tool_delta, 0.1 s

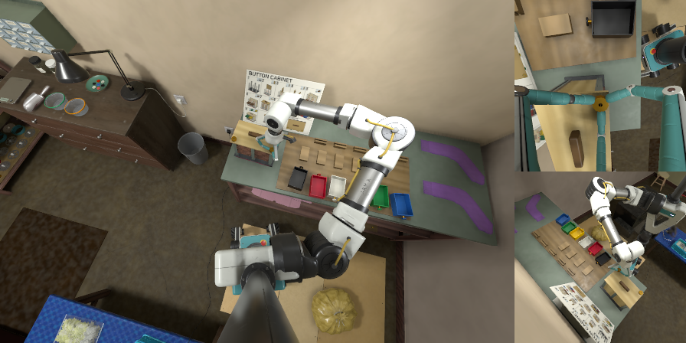R 72 871 431, 0 100 0, -78 0 -62, 21, tips 0 -16 166, 16 7 167, -14 10 167. Base. Camera 1031, 0 94 35, 100 0 0

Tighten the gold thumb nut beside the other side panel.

R500500499500500514485t500518489i475490484m522484484 B500500500
